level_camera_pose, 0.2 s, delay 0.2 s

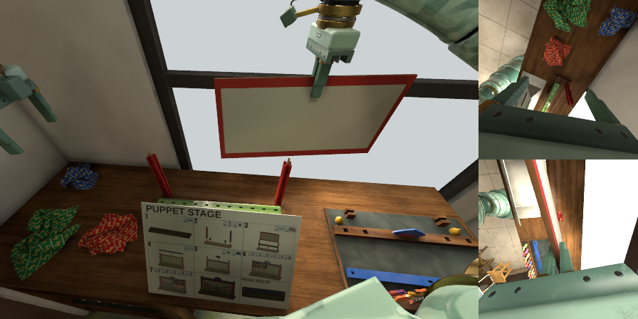R 173 178 412, 0 100 0, -6 0 100, 7. L -455 238 339, -1 100 0, -13 0 99, 110. Base. Camera 688, 0 69 72, 100 0 0
R543544353500600500494500600007 L386559335499600500487500599110 B500500500

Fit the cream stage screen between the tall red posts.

R517543356500600500491500600000
